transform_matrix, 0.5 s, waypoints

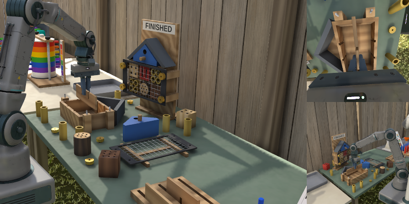R 466 224 131, 0 0 -100, -100 9 -1, 7. Base. Camera -269 -1219 597, 58 76 -30, 80 -60 3
matrix: -0.089 -0.996 0.005 0.466 -0.996 0.089 -0.001 0.224 0.001 -0.005 -1.000 0.131; gripper: 0.007
base: 0.000 0.000 0.000

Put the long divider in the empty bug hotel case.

matrix: -0.082 -0.997 -0.004 0.466 -0.997 0.082 -0.008 0.223 0.008 0.004 -1.000 0.121; gripper: 0.000
